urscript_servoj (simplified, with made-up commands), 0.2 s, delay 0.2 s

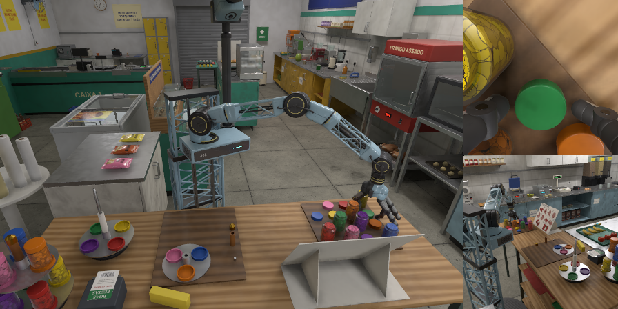R joints -46 70 -10 54 12 57 14, 731 583 34, 0 0 -100, 94 35 0, 66, tips 0 -46 176, 30 124 157, 0 44 179, -30 125 157. Torso joints 650. Base. Camera 1375 -521 899, -79 42 -45, 47 88 0
servoj([-0.7944, 1.2229, -0.1825, 0.9484, 0.2104, 0.9887, 0.2523])
rq_move(145)
set_thumb([0.000, -0.046, 0.176])
set_index([0.030, 0.124, 0.157])
set_middle([0.000, 0.044, 0.179])
set_ring([-0.030, 0.125, 0.157])
set_torso([0.650])
set_base([0.000, 0.000, 0.0000])

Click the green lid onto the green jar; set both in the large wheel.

servoj([-0.7947, 1.2235, -0.1825, 0.9464, 0.2102, 0.9897, 0.2531])
rq_move(164)
set_thumb([0.000, -0.040, 0.176])
set_middle([0.000, 0.036, 0.179])
set_ring([-0.030, 0.125, 0.156])
